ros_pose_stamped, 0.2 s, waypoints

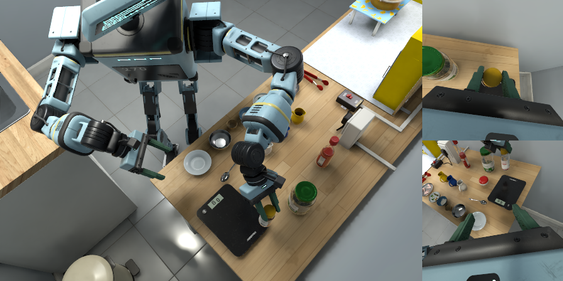R 548 119 1058, 7 73 -68, 100 -9 1, 84. L 676 441 973, 56 33 -76, 59 -80 9, 38. Camera 937 337 1877, -49 -8 -87, -2 100 -8
right_pose: {position: {x: 0.5476, y: 0.1189, z: 1.0580}, orientation: {x: -0.675, y: -0.619, z: -0.300, w: 0.268}}
right_gripper: {position: 0.0840}
left_pose: {position: {x: 0.6760, y: 0.4410, z: 0.9727}, orientation: {x: -0.887, y: -0.307, z: -0.338, w: 0.066}}
left_gripper: {position: 0.0382}

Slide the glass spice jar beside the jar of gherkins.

right_pose: {position: {x: 0.5476, y: 0.1188, z: 1.0581}, orientation: {x: -0.674, y: -0.619, z: -0.301, w: 0.269}}
left_pose: {position: {x: 0.6875, y: 0.4654, z: 0.9594}, orientation: {x: -0.871, y: -0.349, z: -0.327, w: 0.113}}
left_gripper: {position: 0.0000}
